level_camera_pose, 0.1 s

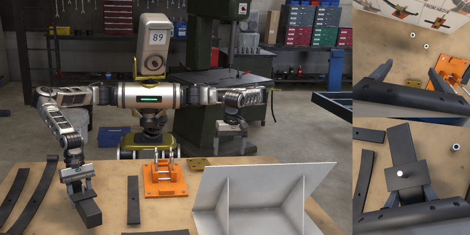R -304 660 990, 22 91 -35, -85 0 -53, 50. L 222 538 1166, 0 100 0, -99 0 -13, 94. Base. Camera 720, 1 33 94, 100 -3 0
R424665497522591465415500447050 L556634542500600500401500487094 B500500500

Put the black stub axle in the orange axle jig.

R425663501531591471432500426040
